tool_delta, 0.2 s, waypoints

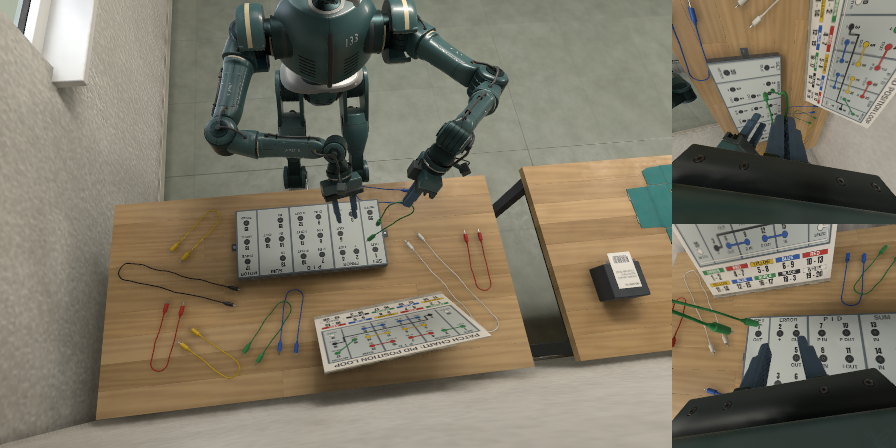R 74 1052 406, 19 77 -61, -95 -1 -31, 38. L 222 904 394, -31 89 -34, -11 -39 -92, 3. Base. Camera 1243, 4 94 34, 100 -4 0

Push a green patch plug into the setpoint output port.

R507458517500500500500 L476521522496497479502 B500500500
